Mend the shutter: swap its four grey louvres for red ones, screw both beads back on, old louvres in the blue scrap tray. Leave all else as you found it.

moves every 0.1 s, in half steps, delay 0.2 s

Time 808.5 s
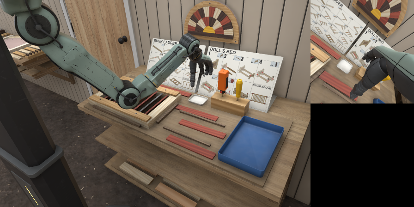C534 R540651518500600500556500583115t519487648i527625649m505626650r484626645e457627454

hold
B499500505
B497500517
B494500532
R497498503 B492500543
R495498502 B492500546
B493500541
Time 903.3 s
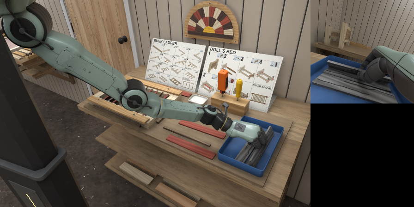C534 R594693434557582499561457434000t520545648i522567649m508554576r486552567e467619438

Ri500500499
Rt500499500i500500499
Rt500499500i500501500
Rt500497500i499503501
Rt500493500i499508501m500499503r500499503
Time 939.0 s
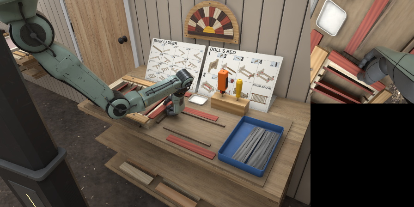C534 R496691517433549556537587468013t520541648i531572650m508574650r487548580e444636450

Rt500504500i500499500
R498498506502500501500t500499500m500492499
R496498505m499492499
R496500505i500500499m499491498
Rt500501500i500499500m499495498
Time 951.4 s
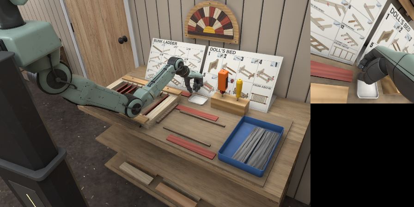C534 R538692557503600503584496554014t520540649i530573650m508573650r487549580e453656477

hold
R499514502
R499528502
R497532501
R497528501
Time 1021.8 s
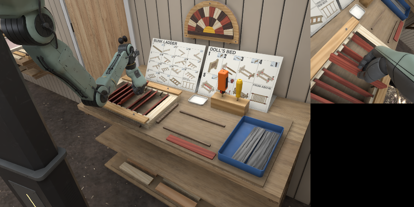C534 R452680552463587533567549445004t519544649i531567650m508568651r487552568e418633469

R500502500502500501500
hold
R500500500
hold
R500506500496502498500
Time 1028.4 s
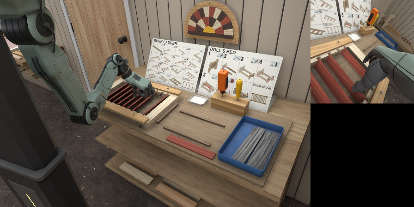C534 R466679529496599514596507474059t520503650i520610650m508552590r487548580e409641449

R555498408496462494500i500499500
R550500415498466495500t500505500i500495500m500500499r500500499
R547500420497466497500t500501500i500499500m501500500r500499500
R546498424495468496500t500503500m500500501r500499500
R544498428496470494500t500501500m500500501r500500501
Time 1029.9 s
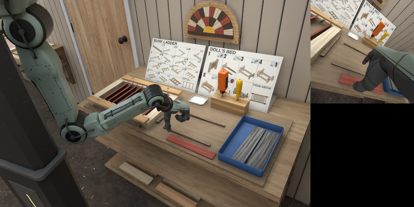C534 R508679460499600503574499567050t520508649i520603650m508552590r487549580e405644427

R528552455496486498500
R518554469496492498500
R512546477498496499500
R507526490
hold
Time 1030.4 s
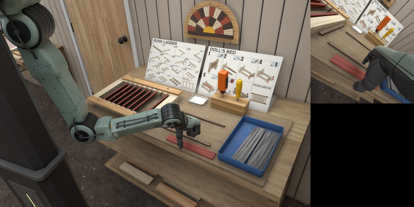C534 R516691446500600500562500579050t520508649i520603650m508552590r487549580e416643426

hold
hold
hold
R503514497
R506528496
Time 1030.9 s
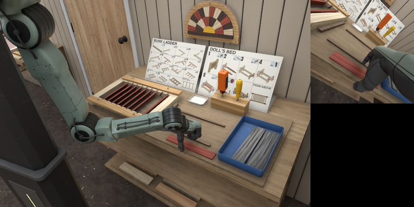C534 R517693445500600500562500579050t520508649i520603650m508552590r487549580e417643426

R503530497
R501526498
R495514496
R491504490
R488500486
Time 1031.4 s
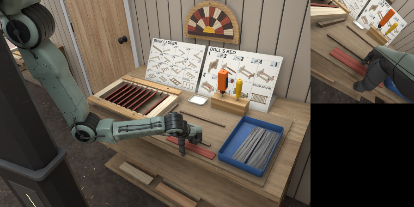C534 R517699445499600500562500579050t520508649i520603650m508552590r487549580e418643425

R487500486
R486500483
R487498484t500501500i500498500
R494486493t500503498i500494494
R503476503501500498500t500507492i500491488
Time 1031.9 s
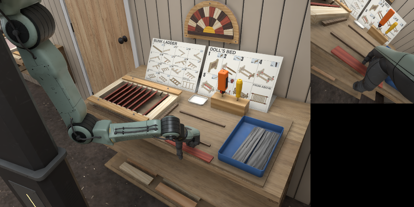C534 R514699440500600500562500579050t520508649i520603650m508552590r487549580e415643425

R507484509t501511484i501491484
R507498509503500499500t502510483i501497492
R506506507t501504490i501497493
R506506507t501502495i501498496
R506506507501500498500
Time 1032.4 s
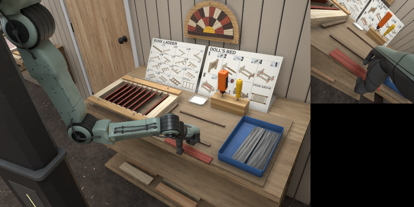C534 R515696441501600501562498579031t522522632i521592635m508552590r487549580e414643425

R506506507503500497500t501501499
R506504507t501500499
R506504507t500500499
Rt499500500
hold
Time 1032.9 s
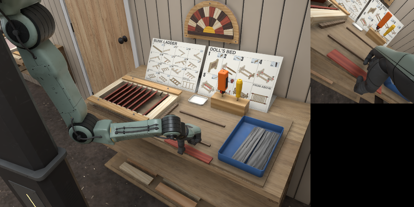C534 R517698444502600503562496579029t523523629i522590631m508552590r487549580e415643425

hold
R496516500501506498500
R492534503501512498500
R492534503500510500500
R497524501
R500514500
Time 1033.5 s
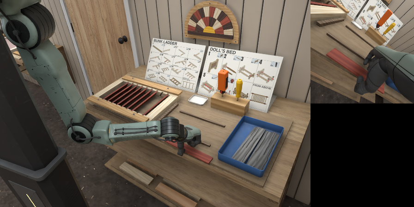C534 R516702444503600503565495576029t522523629i522590631m508552590r487549580e413643426

hold
hold
Rt500501499i500498500
Rt500504499i500495500
Rt500504500
Rt500504500i500495500
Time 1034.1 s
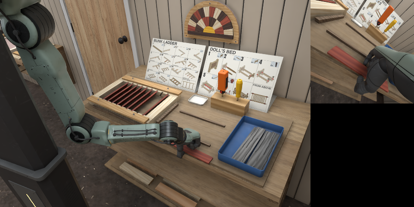C534 R516705444503600503566495575028t522523629i522589630m508552590r487549580e412643426

Rt500504500i500496500
Ri500496501
Rt501500500i500499500m500500499
Rt501503499i501496499m500500497r500500497
Rt501507498i501493497m500499496r500500496
Rm500500496
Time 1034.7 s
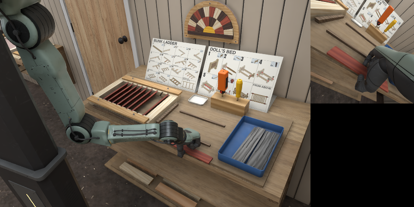C534 R516705444503600503566495575021t522528629i523584630m508552590r487549580e412643426

R500502500t500508498i501491498m500500496r500500497
Rm500500496r500500497
Rm500500496r500500497
Rt501508498m500500496r500501497
Rm500500496r500501497
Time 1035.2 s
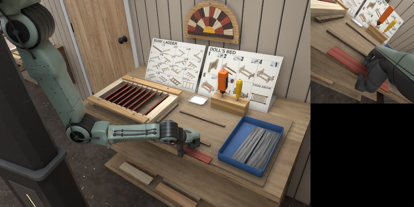C534 R516705444503600503566495575019t522529628i523582630m508552583r487549574e412643426

hold
Rm500501497r500501497
hold
hold
R500492500m500501499r500501498
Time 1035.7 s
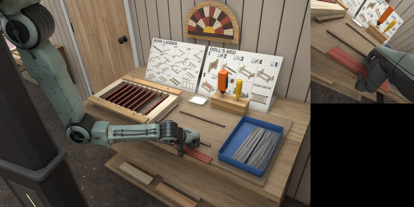C534 R516705444503600503566495575019t522529629i523582630m508553578r487550570e412643426

R500484500
R500480500
R500480500
R500472500
R500470500
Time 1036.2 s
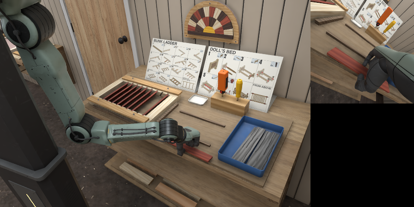C534 R516702444503600503566496575019t523530628i523582631m508554576r487551567e412644426

R500480500
hold
hold
Rt500507498i502491496
R498496504
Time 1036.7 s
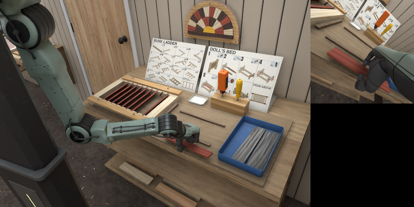C534 R516697444503600503566496575019t523530628i523582631m508554576r487551567e412644426

R493474521500508500500
R488450543500516500500
R480432561501524498500
R475420572503530499500
R475430574503532499500
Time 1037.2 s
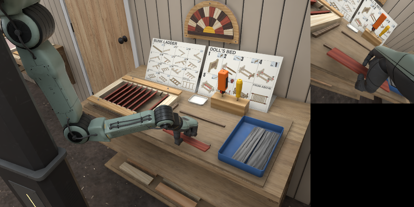C534 R514689451503600503573496569019t523530628i523582631m508554576r487551567e409644427

R478446571503536499500
R481464570503538499500
R480482566503538499500
R479492563503540499500
R480496561504540500500
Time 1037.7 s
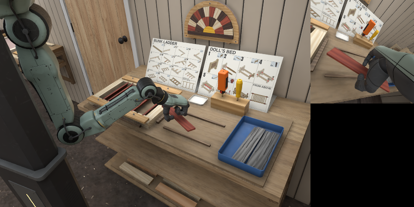C534 R508674471506600502591494540019t523530628i523582631m508554576r487551567e401644427

R482498562504540500500
R481500564503544499500
R480500567503546499500
R480500572503548499500
R479500574502550501500
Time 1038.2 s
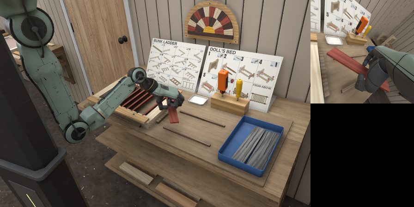C534 R502674488508600502600492501019t523530628i523582631m508554576r487551567e403644428

R476504575502548501500
R478510576502548501500
R480520567502542501500
R482532557503532499500
R487544545502522501500
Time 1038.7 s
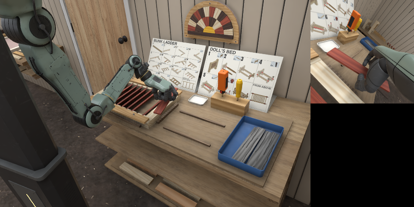C534 R496675509510600500589491456019t523530628i523582631m508554576r487551567e414642446

R489552535502514501500t499506499i501490495
R491552527502508501500
R493546521502504501500
R496538514500502500500
R498530506500502500500
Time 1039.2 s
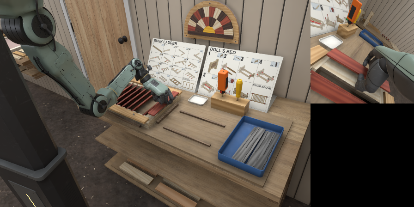C534 R492688519510599499580491441019t522530629i523582631m508554576r487551567e418638458

R500520500t500504499i501495498
R500508500t500500499i500500501
Rt500499500i500501500
hold
Rt500498500i500501499
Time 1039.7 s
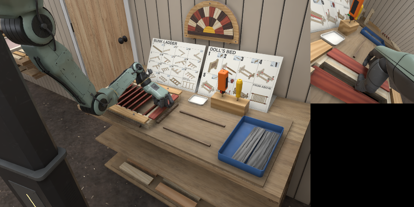C534 R492694520510599499580491440020t522529629i523583631m508554576r487551567e419637460

Ri500501500
Rt500494501i499506500m500500501r500500501
Rt500492501i499507500m500499506r500498506
Ri500504500m500498509r500497508
Rt500495500i500501500m500498509r500497508
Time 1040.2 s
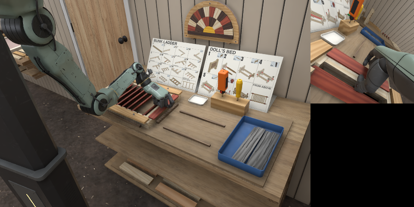C534 R492694520510599499580491440026t522526629i522587631m508554577r487551568e419637460

Rm500500507r500499506
Rr500500504
hold
Rt500499501m500500501r500500502
Rt500500501m500500501
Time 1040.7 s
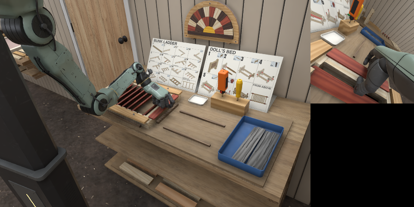C534 R492694520510600499580492440032t522520628i522590631m508553588r487548579e419637460

hold
R500502500
R503502497t500501500
R509500493
R513498490
R513496490
R509482493t500501500
R503462497
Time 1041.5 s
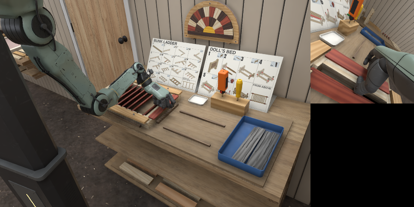C534 R493694519510600499580492440030t522522629i522590631m508553589r487548580e419637459

R500450500
R497450501
R499466502
hold
R500498500
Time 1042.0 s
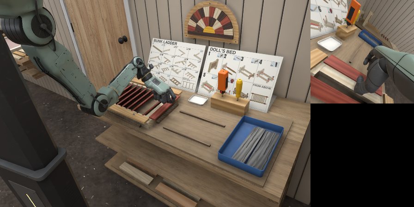C534 R494684518510599499580491440029t522523629i522590631m508553589r487548580e420637459

hold
hold
Rt500500502i500501503m500500502
Rt501494510i500510512m499502516
Rt502481518i504523518m498520543
Rt501470516i504530514m499547554
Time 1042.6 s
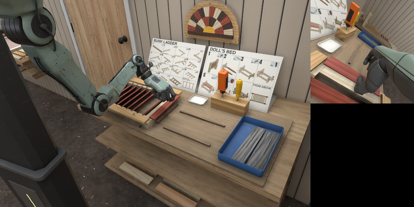C534 R494682518510599499580491440030t522522630i522591633m508552591r487548580e420637459

Rt500474508i508522505m501560539
Rt496484501m502545517
Rt496493499i504502500m502528502
Rm501515499
hold
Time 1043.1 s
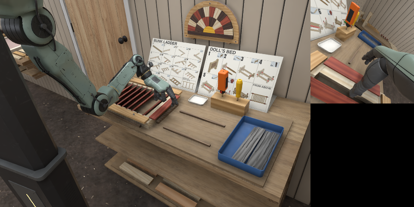C534 R494682518510599499580491440111t521489648i530623650m508615651r487548580e420637459

R500500500501500503500t500503501i500497501m500497500
R503498497504500506500t500506501i500493501m500491500
R507496494509500510500t500509501i500490500m500488500
R509496495510500513500t500510500i500490499m500489500
R509496495509500515500t500510500i500491499m500490500
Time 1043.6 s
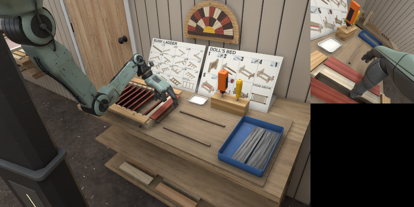C534 R495682518507600501580495440108t519492649i530619651m508618650r487548580e420637459

R508496497509500515500t500511500i500490500m500490500
R507496494510500513500t500511500i500490500m500489500
R507496494510500513500t500511500i500489500m500489500
R507496494509500515500t500511500i500489500m500489500
R509496495507500514500t500510500i500489500m500489500
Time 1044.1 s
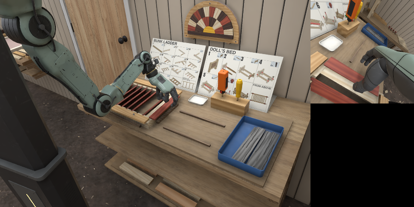C534 R496681517493599511579512440074t519509649i530602650m508601650r487548580e423637458

R508496497508500512500t500510500i500490500m500489500
R508496497510500513500t500509500i500490500m500489500
R507496494510500513500t500509500i500489500m500489500
R507496494510500513500t500510500i500489500m500495500
R507498494509500515500t500510500i500496500m500495500
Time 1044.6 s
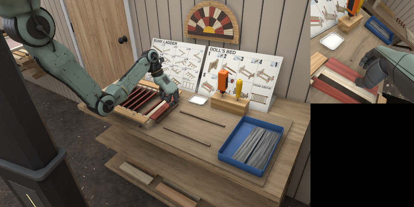C534 R498680516480596519577527442041t519524649i530585650m508583650r487548580e427636457

R506498496509500515500t500504500i500496500m500497500
R508498497510500513500t500504500
R509498495510500513500i500499500
R507498494510500513500t501508498i500497499m500496499r500501498
R507500494510500513500t500502500i501500500m500499500r500501500
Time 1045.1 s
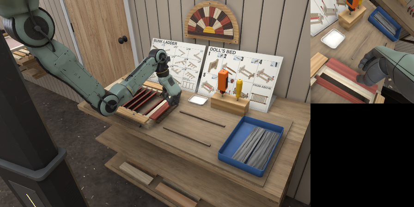C534 R499679516468591527572542445023t519534649i530576650m508576650r487548580e432635456

R506502496509500515500t500504499i500498500m500498499r500500499
R506502496507500514500t499498501i500501501m500502501r500499501
R506502496510500513500
R506506496514500519500i500501500r500500501
R509510495516498522500
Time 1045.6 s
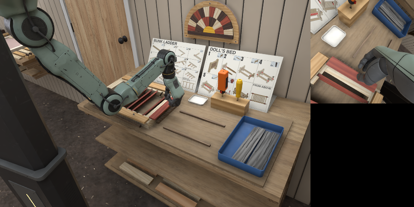C534 R500679515456583535566556450018t519538648i531575650m508575650r487548579e436634455

R508516497518498523500
R503522497516500522500
R500522500512500518500
R497522501510500513500
R497522501509500510500
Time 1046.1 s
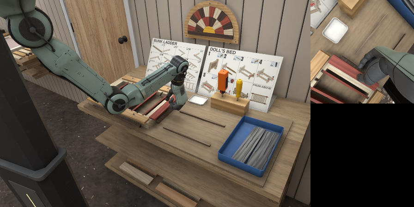C534 R501683514440566546552575460020t519537649i531576650m508576650r487548580e443632453

R500522500509498510500
R499522502509498510500
R499522502509500510500
R497524501507500509500
R497522501507500509500
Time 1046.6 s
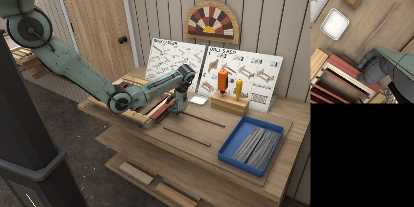C534 R500688515432554550544584468020t519537649i531576650m508576650r487548580e447630452

R497512501
hold
hold
R497500501
R491500507
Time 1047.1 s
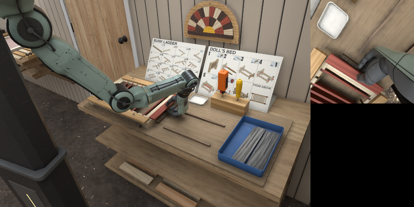C534 R500692515430548552539587471020t519537649i531576650m508576650r487548580e450629452

R482498512t500501500i500499500m500499500
R480494511
R483492508500502500500t500503500m500497500
R492494503t500506500i500496500m500495500
Ri500495500m500494500
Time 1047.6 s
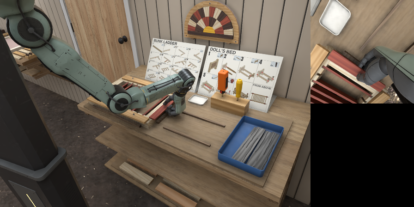C534 R496691517430549552539587471019t519537649i531575650m508575650r487548580e447630452

Rt500506500i500495500m500493499
R499498502t500505500i500495500m500492499
Rt500505500i500497500m500492499
Rt500500499i500500499m500492498
Rt500503499i499497499m499495498
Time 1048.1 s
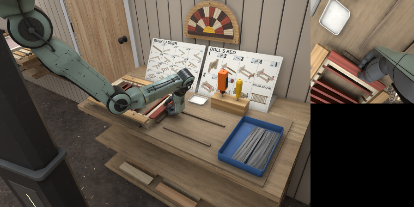C534 R496691517430549552539587470007t519544649i531570651m509571652r487548580e446631451

Rt501507498i499495499m499494497r500500498
Rt501510497i499494499m499493496r500500496
R497496503
R499478502r500500496
R499462502499500497500r500500497
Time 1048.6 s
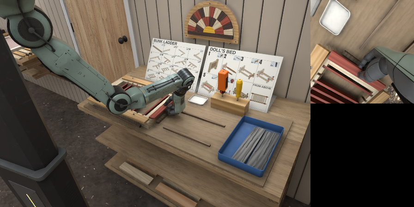C534 R496690517430549552539587470005t519546649i531569651m508570651r487548577e446631451

R491458507492500488500m500495498r500500497
R479460517483500479500r500501497
R467470525477500473500
R461480531473500467500r500501497
R458486532472500464500
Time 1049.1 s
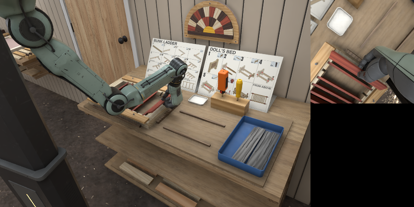C534 R493681520437562548549579463004t520545649i531569650m509568650r487549572e442632453

R459486535474500465500m499496499r500501497
R456492536478502471500
R454500537482502477500
R457508534490500487500r500501499
R464512528
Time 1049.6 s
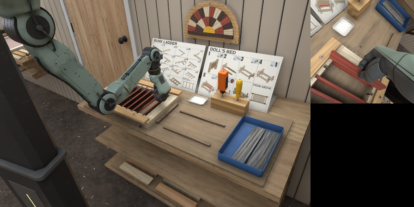C534 R483679528462587530569549446004t520545649i531568650m508568651r487550568e429635459

R480510515
R494504504499500502500
hold
hold
R497508501503498499500
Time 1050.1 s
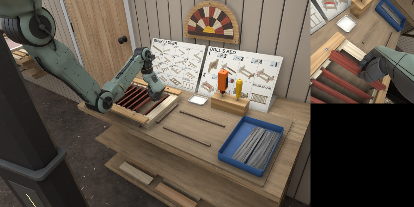C534 R476681533465590527571544445004t520545649i531568650m508568651r487551568e425635461

R496518500
R496526498501498498500
R497526501
R491522505495500491500
R487518510489500484500
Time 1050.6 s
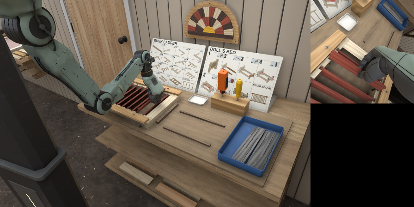C534 R476686533465590527572544446004t520545649i531568650m508568651r487551568e424636460

R484516513485500480500t500509497i499495498
R486516513482500477500
R486516512481500474500
R488514508482500477500
R489514506482500477500
